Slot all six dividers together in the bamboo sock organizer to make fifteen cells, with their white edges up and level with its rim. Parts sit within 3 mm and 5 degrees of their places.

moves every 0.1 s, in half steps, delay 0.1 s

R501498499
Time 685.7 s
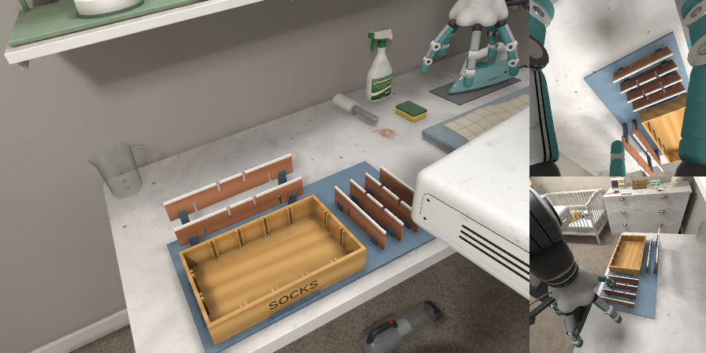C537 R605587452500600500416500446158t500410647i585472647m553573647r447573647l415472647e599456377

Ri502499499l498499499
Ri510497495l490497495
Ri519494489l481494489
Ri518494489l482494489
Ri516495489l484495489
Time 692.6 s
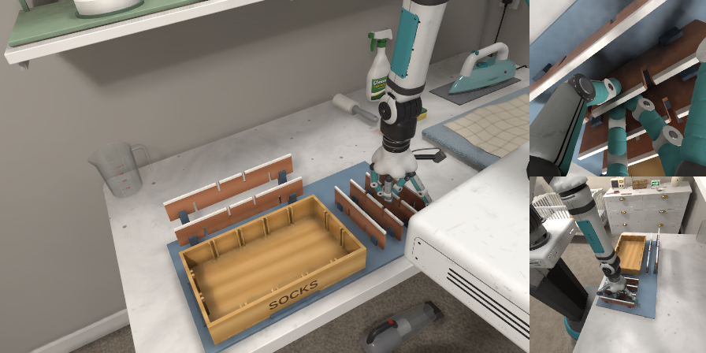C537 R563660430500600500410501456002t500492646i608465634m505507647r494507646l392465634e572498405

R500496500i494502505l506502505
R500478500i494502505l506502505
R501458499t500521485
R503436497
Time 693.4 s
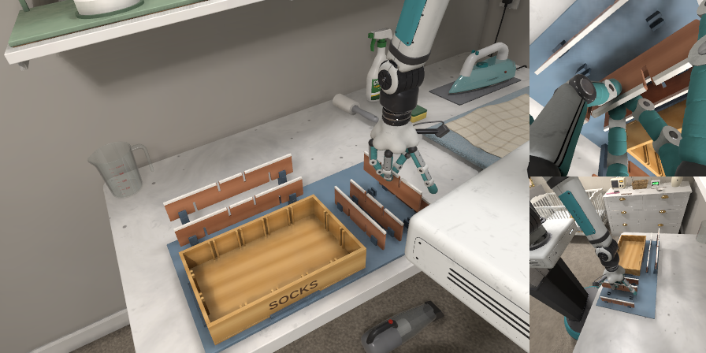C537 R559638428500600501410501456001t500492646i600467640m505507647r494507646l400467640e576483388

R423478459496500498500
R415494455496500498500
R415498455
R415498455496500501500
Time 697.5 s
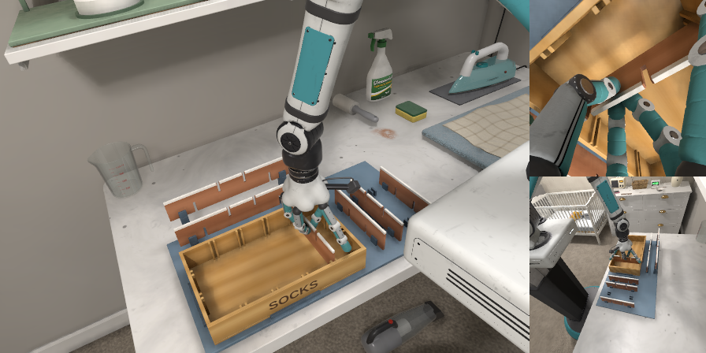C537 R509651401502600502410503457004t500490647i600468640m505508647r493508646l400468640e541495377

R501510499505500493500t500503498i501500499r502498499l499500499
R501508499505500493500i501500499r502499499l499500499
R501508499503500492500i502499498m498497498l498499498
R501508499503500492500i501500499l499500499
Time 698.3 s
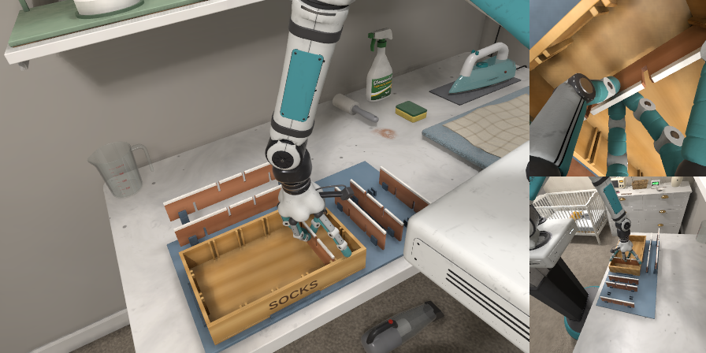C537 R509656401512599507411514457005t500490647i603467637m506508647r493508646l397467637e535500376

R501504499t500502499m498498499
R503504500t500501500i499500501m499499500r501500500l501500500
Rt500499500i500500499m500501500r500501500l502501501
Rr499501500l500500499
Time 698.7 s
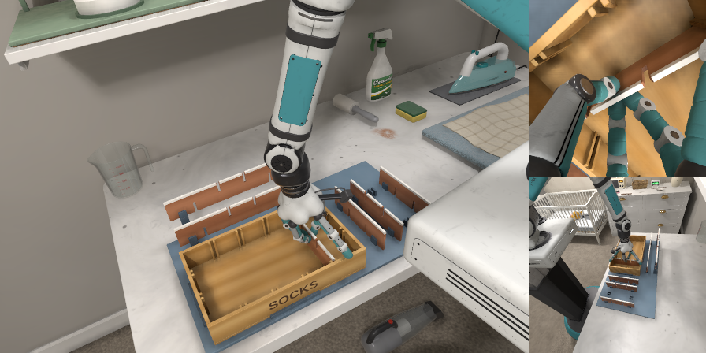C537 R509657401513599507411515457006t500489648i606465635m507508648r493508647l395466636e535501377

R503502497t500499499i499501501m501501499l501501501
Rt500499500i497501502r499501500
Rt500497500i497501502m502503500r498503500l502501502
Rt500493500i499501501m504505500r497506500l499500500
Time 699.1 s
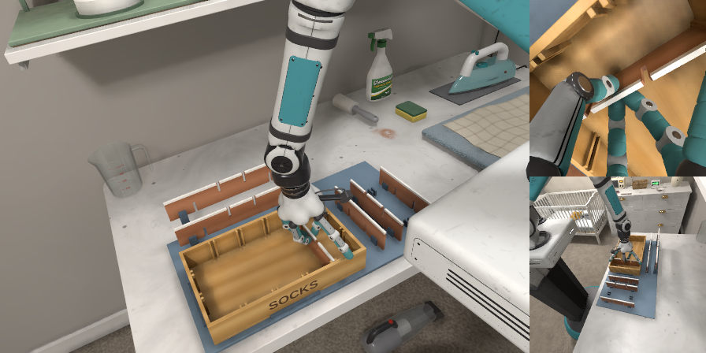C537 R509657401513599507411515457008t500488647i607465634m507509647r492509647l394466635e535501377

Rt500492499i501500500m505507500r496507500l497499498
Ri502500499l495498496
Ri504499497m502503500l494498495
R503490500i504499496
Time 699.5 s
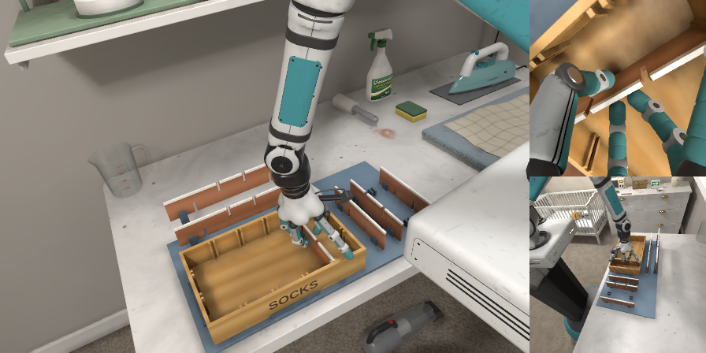C537 R509658401513599507411515457024t500480647i609465633m512515647r488516646l391464632e535501377

R504466502i505498495
R515446508500500503500i502499498
R547450523498500504500
R577464539495500507500
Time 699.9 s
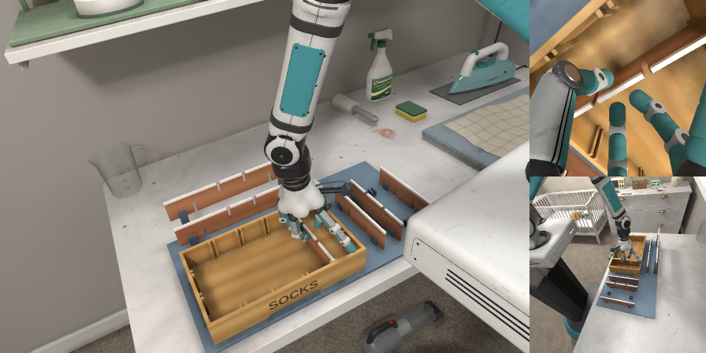C537 R511650403512599507411514457025t500480647i613463629m512516647r488517647l389464631e542494376

R591480548495500507500
R593490551497500508500
R592496549497500508500
R593500548497500505500
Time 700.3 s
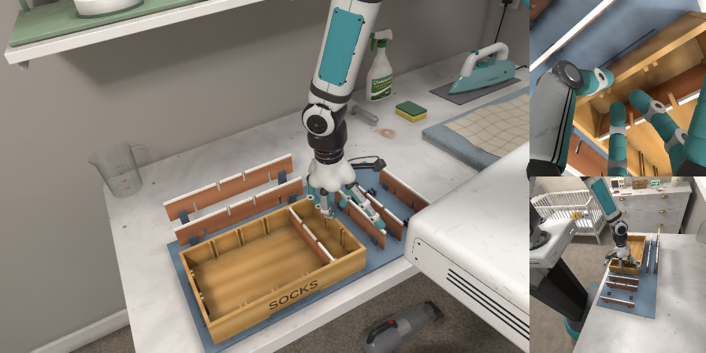C537 R530646413505600503410506457025t500480647i613463629m512516647r488517647l389464631e556489385

R591504548497500505500
R584508543497500505500
R562518531498500504500
R537522518500500503500
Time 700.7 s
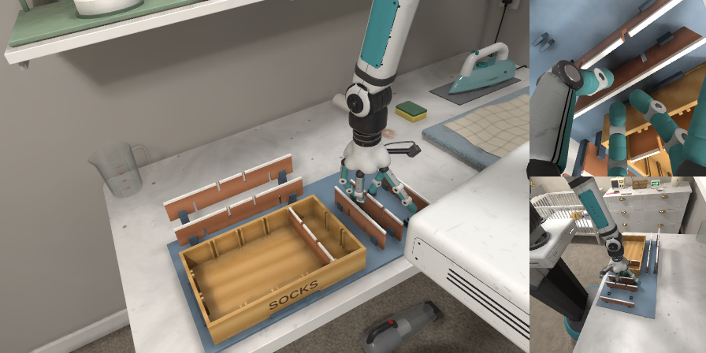C537 R549648423501600500410501457025t500480647i613463629m512516647r488517647l389464631e566490394

R517512507
hold
R501498499
hold
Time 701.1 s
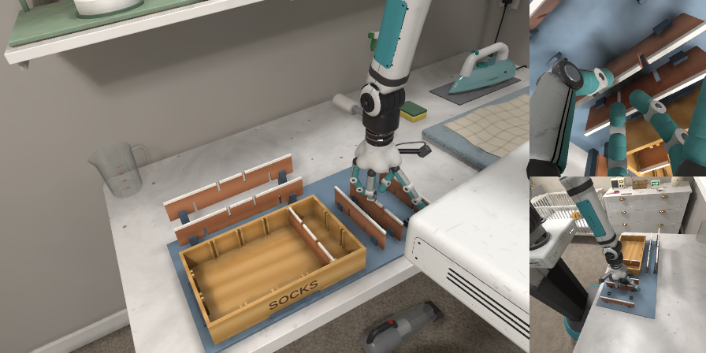C537 R552650425500600500410500457025t500480647i613463629m512516647r488517647l389464631e567491396

R501506499
R501524499
R501538499
R501538499
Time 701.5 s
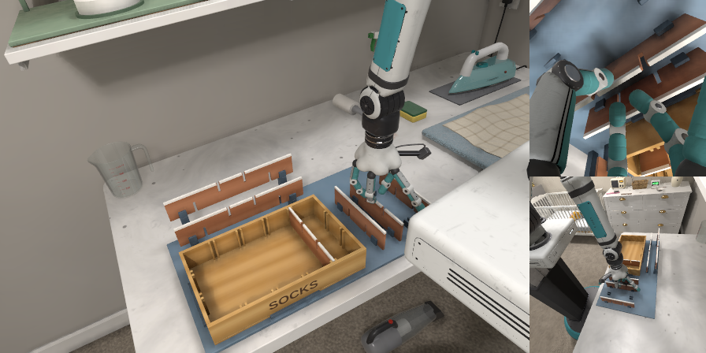C537 R552654425500600500410500457025t500480647i613463629m512516647r488517647l389464631e565495399

R501528499
R501514499
hold
hold
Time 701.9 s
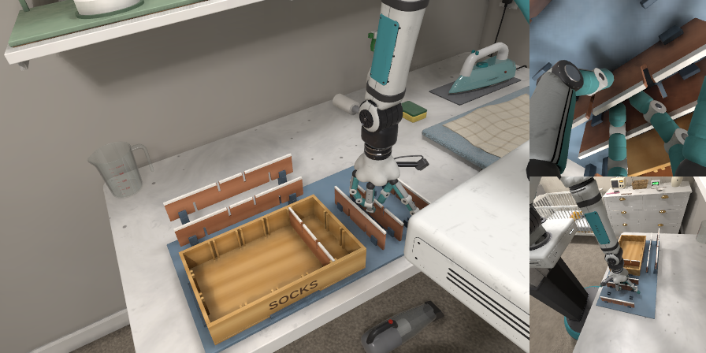C537 R552660425500600500410500457025t500480647i613463629m512516647r488517647l389464631e564499401

Rt500502500m498498500r502498500
Rt500505500m496496500r503496500
Rr503496500
Rt500505500m496495500r503496500
Rt500505500m497495500r503496500
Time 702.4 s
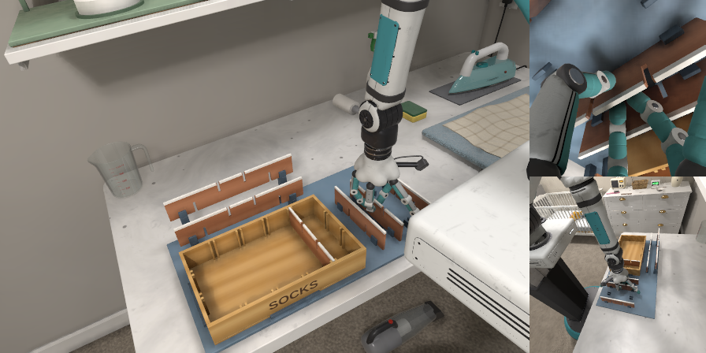C537 R552660425500600500410500457016t500484647i613463629m509513647r490513647l389464631e564498401

Rt500505500m497495500r503496500
Rt500505500m496495500r504495500
Rt500505500m495494501r504495499
Rt500502500r504495500
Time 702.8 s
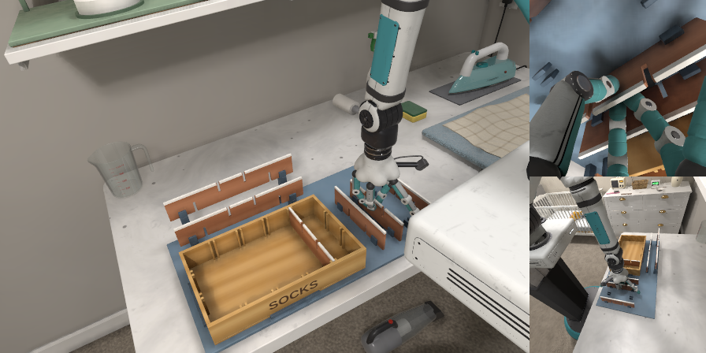C537 R552660425500600500410500457006t500489647i613463629m506508648r493509648l389464631e564498401

Rt500500499m499499497r505493501
Rt500508495i498501501m493491493r506494495l499500499
Rt500518488i496501504m488485487r511487487l502501502
Rt500525482i494502505m484479483r515482480l505502504
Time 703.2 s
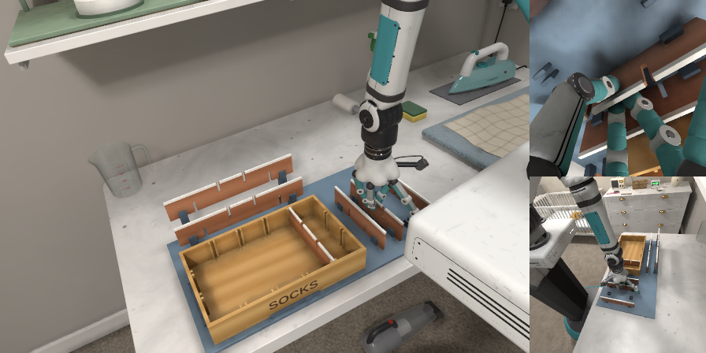C537 R552660425500600500410500457004t500489647i612463630m506507648r493507651l389464631e564498401

Rt500525483i494502505l507502506
Rt500524483i493502506r514483484l507502505
Ri495502504m484480483l506502505
Rl506502504
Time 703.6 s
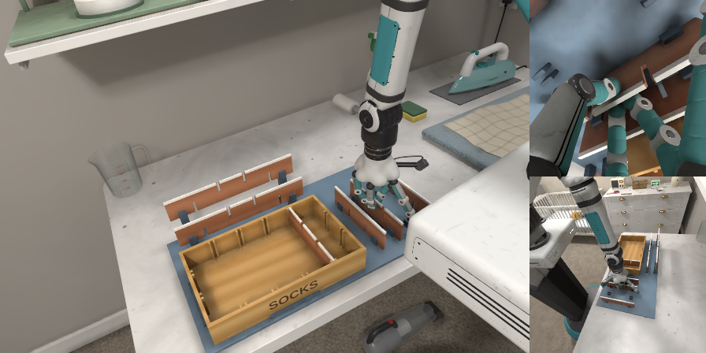C537 R552660425500600500410500457001t500491646i602467638m505506648r494506647l396466637e564498401

Ri498501501m484479483l506502504
Rl503501502
R503492500i498501501l504501502
R503472500i495501503
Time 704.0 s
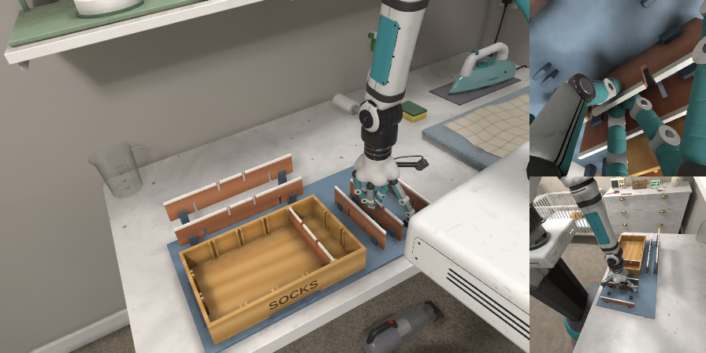C537 R552659425500600500410500457001t500491646i600468640m505506648r494506647l402468641e564498401

R503450497i494502503m484479482l503501502
R503426497l504501502
R495412497i496501502
R474416486i495501502r514484485l502501501
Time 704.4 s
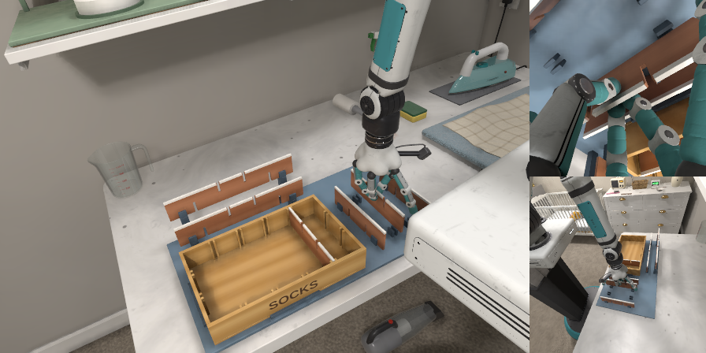C537 R552647425500600501410500457001t500491646i594470643m505506648r494506647l406469643e569487391

R449434473497500500500t500523484m485478481l502501501
R427464463
R413486457497500500500
R409496455
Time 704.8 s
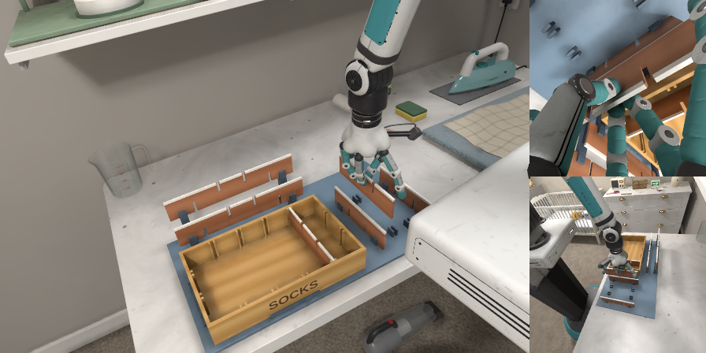C537 R539635418500600500410500457001t500491646i590470645m505506648r494506647l409470644e564482380

R411498454497500500500
R411498454
R409500452497500500500
R409500452
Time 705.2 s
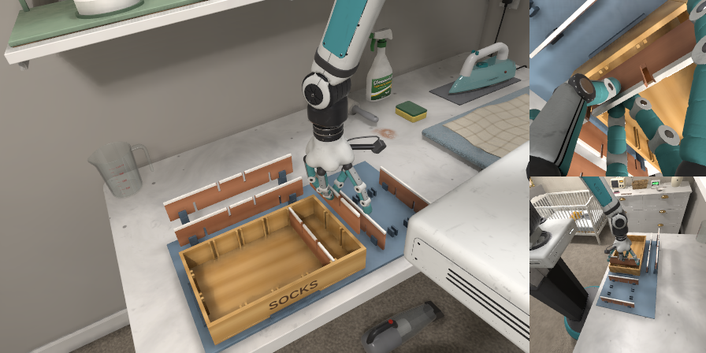C537 R518635408502600498410501457001t500491646i589470645m505506648r494506647l409471645e554484375

R409498455
R412498455496500501500
R412498455
R409498455
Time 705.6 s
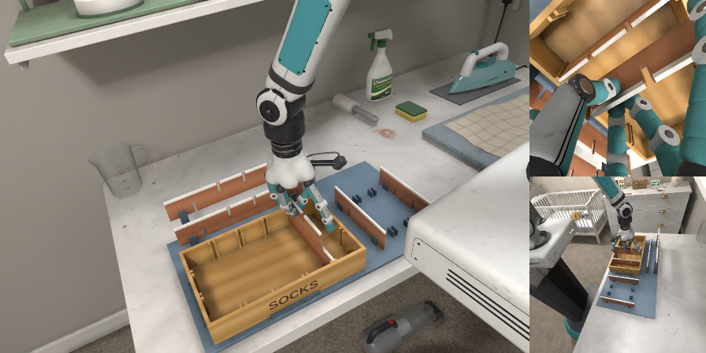C537 R500635399502600497410501457001t500491646i589470645m505506648r494506647l409471645e547487371

R411498454499500501500
R411498454497500500500m484478480r514485486l501500500
R411500454
R412504455
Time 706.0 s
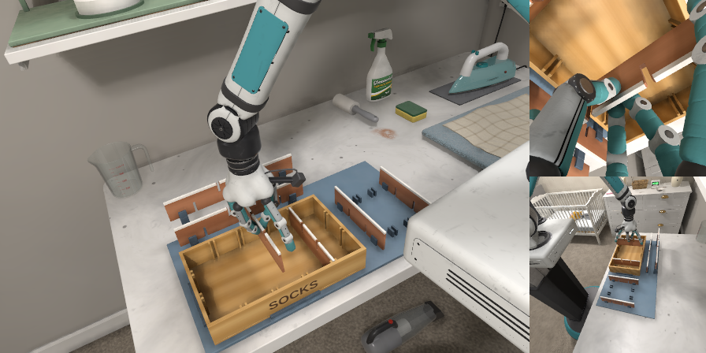C537 R477635387503600496410501457001t500491646i589470645m505505648r494506647l410471645e534495364

R424508460499500501500m484477480l501500500
R449518473
R474522486499500501500
R492514494
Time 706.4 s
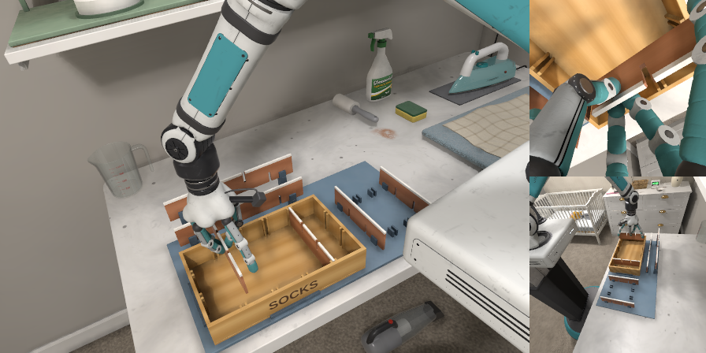C537 R462639379503600495410501457001t500491646i589470645m505505648r494506647l411471645e527502362

R501502499499500501500
hold
hold
hold
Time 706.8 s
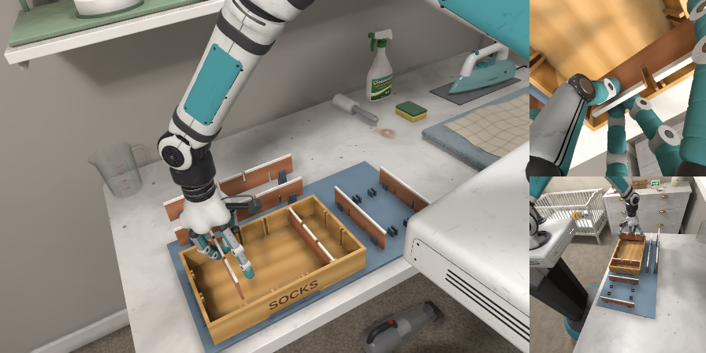C537 R461640379503600494410500457001t500491646i589470645m505505648r494506647l411471645e527503362

R501504501496500504500
R501510501491500505500r513486487
R501512501493500504500
R501510499
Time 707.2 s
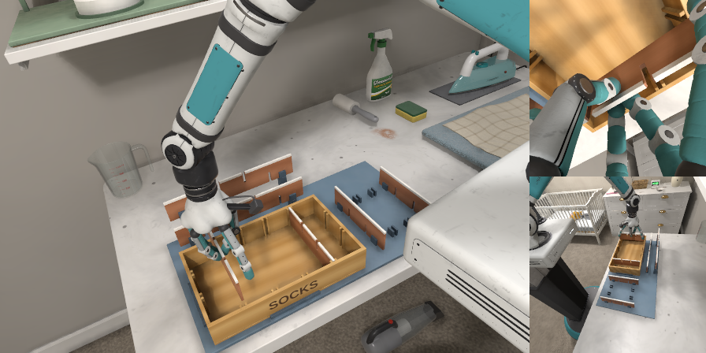C537 R461641379501600491410497457001t500491646i589470645m505505648r494506647l411471645e527504363

R503510500
R501508501501500501500
R501506501504500502500
R501506499504500502500t499523484m484476479r514483484
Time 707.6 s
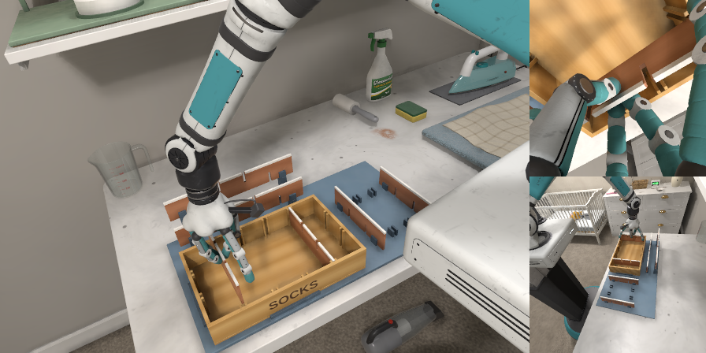C537 R461644380500599490410496457001t500491646i589470645m505505648r494506647l411471645e526505364

R503506497504500502500
R504506496505500503500
R504506496505500503500
R504504496505500503500
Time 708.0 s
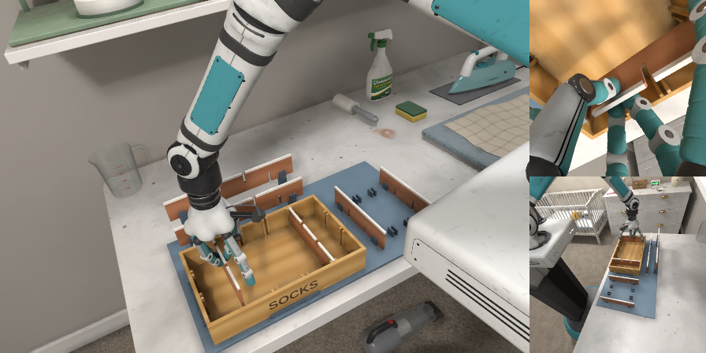C537 R461646379499600494410496457000t500491646i589470645m505505648r494506647l411471645e525505363

R503502497
hold
hold
hold
R503502500t499518489i499501501m487480483r511487489
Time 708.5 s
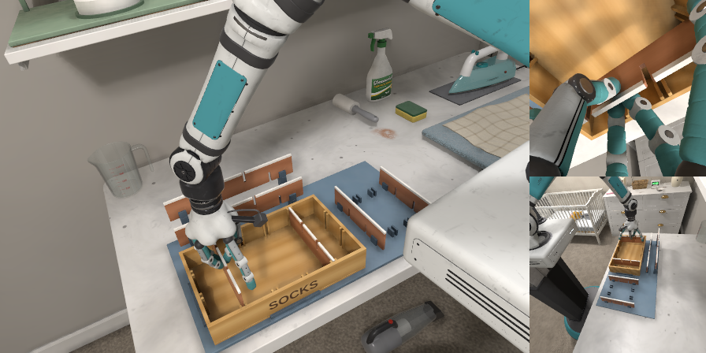C537 R461647379498600496410496457000t500491646i589470645m505505648r494506646l411471645e525505362

R503506500t499513492m489483487r509491492l501500501
R503506500t499510494m491485489r507493494
R503506500t499508496m493488492r506495496
R501508499500500497500t499507497m494490494r505496497
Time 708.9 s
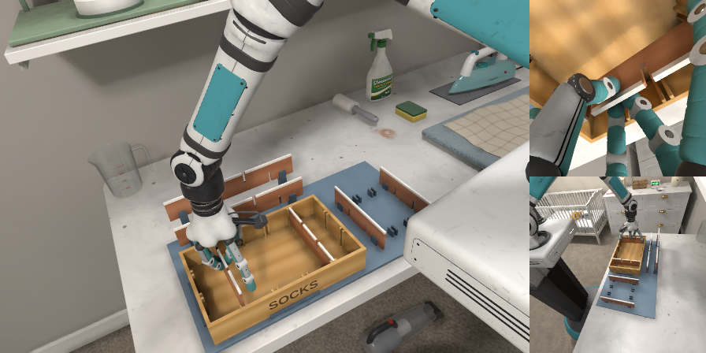C537 R461649379498600496410496457002t500489647i589471646m505505648r493506647l412471646e524507363

R501510499502500496500t499506497i501499499m495492495r505497497l498500499
R501510499502500496500t499506497i504499498m495494496r504498498l496499498
R501508499503500495500t499505497i506498497l494498497
R501508499505500493500i508498496m496495496r504498498l493498496
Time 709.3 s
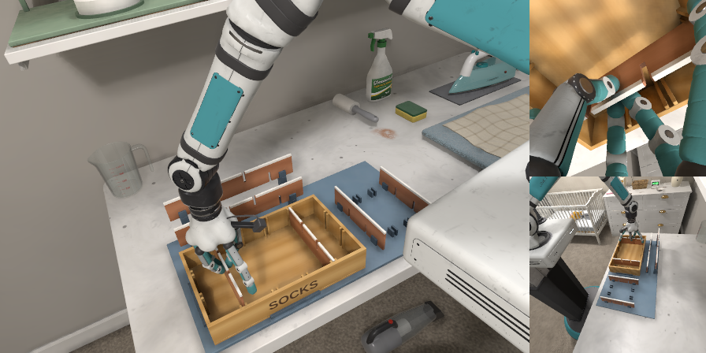C537 R461651379502600497410500457003t500489648i591470644m505505648r493506647l408470644e522509362

R501508499505498493500i508498496m496495497l492498496
R501508499503498495500i507498496r504499498l493498496
R501510499503500495500i505498496m497495497l494498496
R503510500503500492500t500504498i504498497r503499498l496499497
